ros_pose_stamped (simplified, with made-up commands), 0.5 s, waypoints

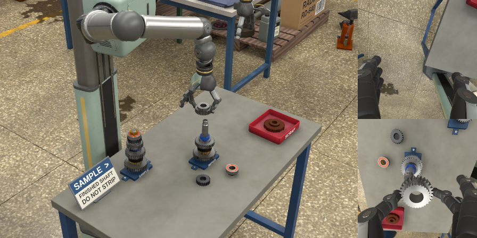R 508 -204 1055, -1 1 -100, -100 5 1, 54, tips 0 -38 144, 23 78 145, 0 33 146, -23 78 145. L 452 402 1106, -1 0 -100, 0 -100 0, 126, tips 0 76 145, 23 -74 147, 0 -74 147, -23 -74 147. Base. Camera 1087 -1655 2048, -35 75 -56, 91 43 0
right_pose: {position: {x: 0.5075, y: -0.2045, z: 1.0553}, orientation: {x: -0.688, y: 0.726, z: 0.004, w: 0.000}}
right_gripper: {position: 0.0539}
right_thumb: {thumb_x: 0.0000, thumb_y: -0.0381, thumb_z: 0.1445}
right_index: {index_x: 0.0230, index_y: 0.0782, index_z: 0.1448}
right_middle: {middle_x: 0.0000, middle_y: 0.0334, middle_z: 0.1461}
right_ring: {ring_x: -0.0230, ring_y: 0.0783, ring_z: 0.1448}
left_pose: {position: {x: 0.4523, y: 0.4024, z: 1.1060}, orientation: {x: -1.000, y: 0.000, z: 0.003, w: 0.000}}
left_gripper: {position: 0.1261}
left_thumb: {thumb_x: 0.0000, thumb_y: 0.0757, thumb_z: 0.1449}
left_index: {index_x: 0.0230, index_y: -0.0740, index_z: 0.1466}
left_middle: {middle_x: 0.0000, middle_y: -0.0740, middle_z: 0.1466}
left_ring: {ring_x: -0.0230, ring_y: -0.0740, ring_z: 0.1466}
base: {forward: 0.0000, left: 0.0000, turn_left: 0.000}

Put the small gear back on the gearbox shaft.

right_pose: {position: {x: 0.5261, y: -0.2227, z: 1.0408}, orientation: {x: -0.705, y: 0.709, z: 0.002, w: 0.001}}
right_gripper: {position: 0.0391}
right_thumb: {thumb_x: 0.0000, thumb_y: -0.0087, thumb_z: 0.1366}
right_index: {index_x: 0.0230, index_y: 0.0783, index_z: 0.1447}
right_middle: {middle_x: 0.0000, middle_y: -0.0087, middle_z: 0.1296}
right_ring: {ring_x: -0.0230, ring_y: 0.0787, ring_z: 0.1448}
left_pose: {position: {x: 0.4525, y: 0.4023, z: 1.1056}, orientation: {x: -1.000, y: 0.000, z: 0.003, w: 0.000}}
base: {forward: 0.0000, left: -0.0001, turn_left: -0.001}
